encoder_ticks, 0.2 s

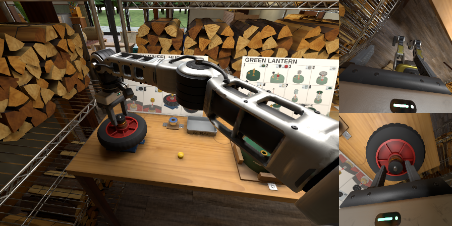R joints 90 -1 -91 36 -89 89 -4, 590 -39 127, 0 0 -100, -65 76 0, 52. L joints 1 132 31 132 -39 81 -130, 257 224 311, 0 0 -100, 0 -100 0, 110. Torso joints 406. Base. Head -24 37. Camera 119 -35 474, 73 -32 -60, -40 -91 0
3070,2036,1013,2458,1031,3062,2005,52,2062,3551,2404,3552,1604,2973,568,110,406,0,0,2048,1776,2470

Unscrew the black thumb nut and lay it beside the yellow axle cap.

3071,2037,1012,2458,1032,3062,2347,52,2062,3552,2404,3552,1604,2973,568,110,406,0,0,2048,1777,2470
